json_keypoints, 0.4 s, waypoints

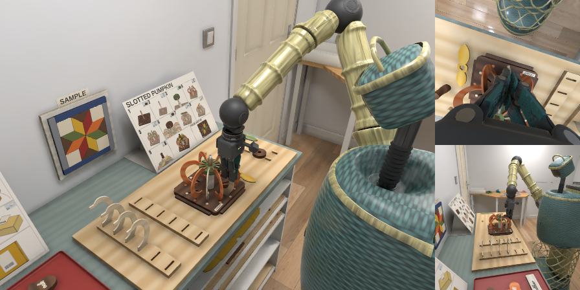R 493 -12 130, 3 -1 -100, 0 100 -1, 3. Camera 37 721 803, 48 -69 -54, -82 -58 2
{"arm": {"points": [489.3, -11.7, 249.8, 492.8, -24.2, 129.9, 492.7, -0.8, 129.7]}}

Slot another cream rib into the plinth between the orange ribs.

{"arm": {"points": [496.4, -11.3, 247.3, 496.8, -22.4, 127.4, 496.7, -2.3, 127.2]}}
